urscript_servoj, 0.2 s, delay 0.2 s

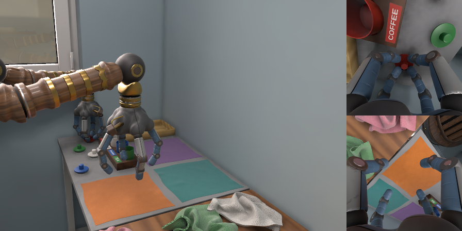R joints -17 11 0 91 0 -102 -81, 602 -79 939, 0 0 -100, -14 99 0, 110, tips 0 -65 179, 65 0 178, 0 65 178, -64 0 179. L joints 17 9 18 76 -3 -85 33, 520 521 808, 0 0 -100, -37 -93 0, 30, tips 0 25 178, 25 0 177, 0 -24 177, -24 0 177. Torso joints 629. Base. Camera 447 -871 1341, 32 90 -30, 95 -33 3
servoj([-0.3042, 0.1996, 0.0052, 1.5851, 0.0000, -1.7786, -1.4170]) # right
rq_move(112) # right
set_thumb([0.000, -0.065, 0.179]) # right
set_index([0.065, 0.000, 0.178]) # right
set_middle([0.000, 0.065, 0.178]) # right
set_ring([-0.064, 0.000, 0.179]) # right
servoj([0.3052, 0.1653, 0.3185, 1.3224, -0.0508, -1.4812, 0.5797]) # left
rq_move(216) # left
set_thumb([0.000, 0.025, 0.178]) # left
set_index([0.025, 0.000, 0.177]) # left
set_middle([0.000, -0.024, 0.177]) # left
set_ring([-0.024, 0.000, 0.177]) # left
set_torso([0.629])
set_base([0.000, 0.000, 0.0000])

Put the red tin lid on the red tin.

servoj([-0.3045, 0.2006, 0.0050, 1.5838, -0.0003, -1.7787, -1.4165]) # right
rq_move(111) # right
set_thumb([0.000, -0.064, 0.179]) # right
set_ring([-0.064, 0.000, 0.178]) # right
servoj([0.3053, 0.1644, 0.3185, 1.3208, -0.0519, -1.4777, 0.5798]) # left
rq_move(215) # left
set_thumb([0.000, 0.024, 0.179]) # left
set_index([0.028, 0.000, 0.180]) # left
set_middle([0.000, -0.024, 0.179]) # left
set_ring([-0.025, 0.000, 0.179]) # left
